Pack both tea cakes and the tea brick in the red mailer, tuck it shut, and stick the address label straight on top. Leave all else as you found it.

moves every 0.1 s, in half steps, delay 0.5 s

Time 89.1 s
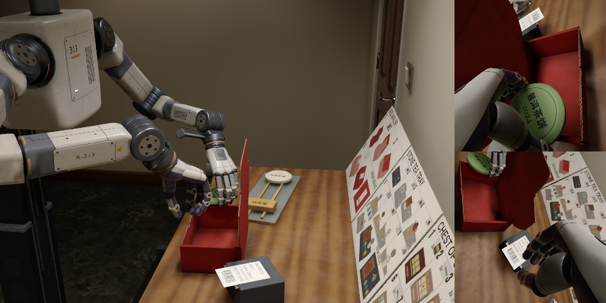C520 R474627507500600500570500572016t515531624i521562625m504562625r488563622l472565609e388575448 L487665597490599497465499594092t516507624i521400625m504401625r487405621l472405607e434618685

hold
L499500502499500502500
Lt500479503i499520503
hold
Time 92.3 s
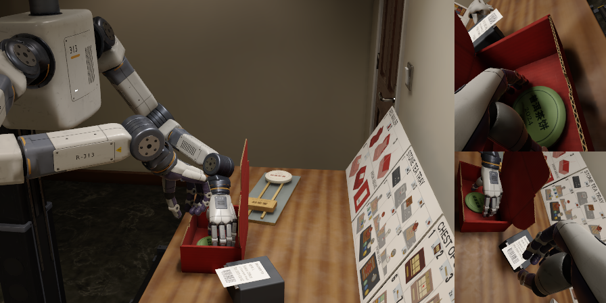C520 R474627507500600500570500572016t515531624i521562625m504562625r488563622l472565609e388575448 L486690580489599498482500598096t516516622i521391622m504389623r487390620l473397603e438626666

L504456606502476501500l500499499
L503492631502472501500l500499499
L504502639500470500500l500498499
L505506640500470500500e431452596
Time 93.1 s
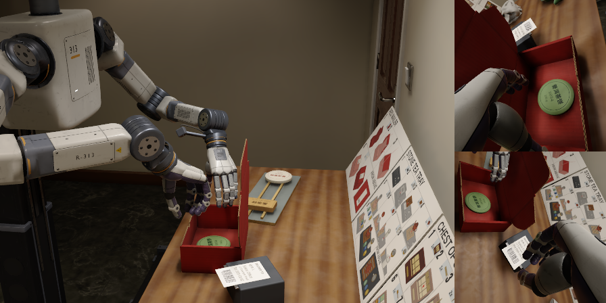C520 R474627507500600500570500572016t515531624i521562625m504562625r488563622l472565609e388575448 L487663605491600496463500593096t516516622i521391622m504390623r487390620l473395602e432614692

L556504624502468501500
L576502614500468500500
L589500604500468500500
L598498596500468500500
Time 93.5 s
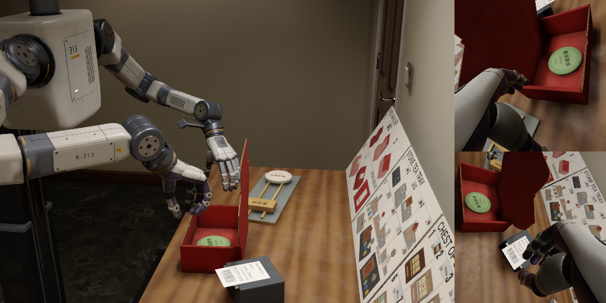C520 R474627507500600500570500572016t515531624i521562625m504562625r488563622l472565609e388575448 L489663629492600494446500584096t516515622i521391622m504390623r487390620l472393600e422605705

L601500595500470500500
L601504595500470500500
L600508593503470500500
L599520591503468500500
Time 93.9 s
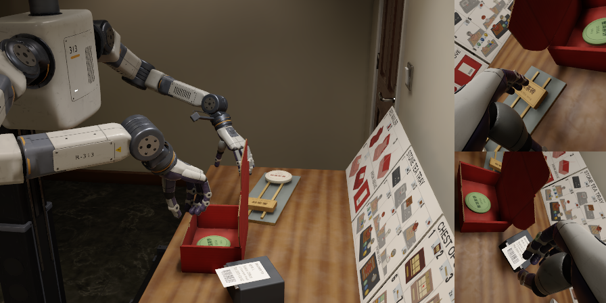C520 R474627507500600500570500572016t515531624i521562625m504562625r488563622l472565609e388575448 L501664653493599492429500570096t516515622i521391622m504390623r487390620l471392600e419596713

L597530587501468498500
L584536578501472498500
L568532563501478498500
L542522537503486500500
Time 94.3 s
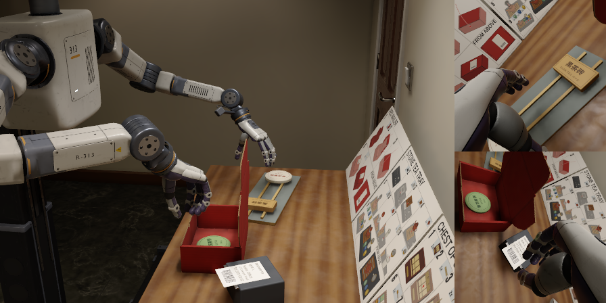C520 R474627507500600500570500572016t515531624i521562625m504562625r488563622l472565609e388575448 L520664672494599490416500554096t516515622i521391622m504390623r487390620l471392600e425598709

L518510516
hold
hold
hold
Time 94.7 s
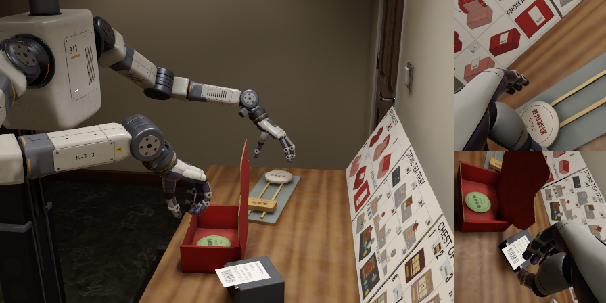C520 R474627507500600500570500572016t515531624i521562625m504562625r488563622l472565609e388575448 L538669688496599489407500536096t516515622i521391622m504390623r487390620l471392600e438602700

L500530500t500503498i500497499m500497499r500497498l500498498
L500558503
L500574500l500497498
L503564502i500499499l500498498
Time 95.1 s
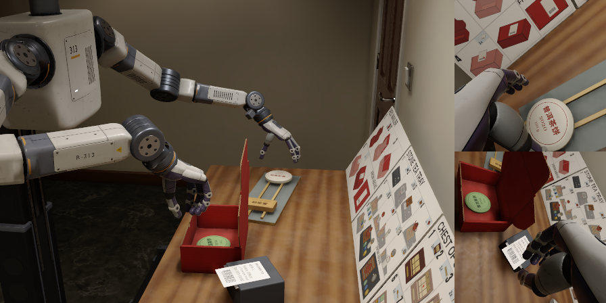C520 R474627507500600500570500572016t515531624i521562625m504562625r488563622l472565609e388575448 L542671692496599490405500532096t516515622i521391622m504390623r487390620l471392600e444603696

L500552500l500498498
L500538500l500499499
L500520500
hold
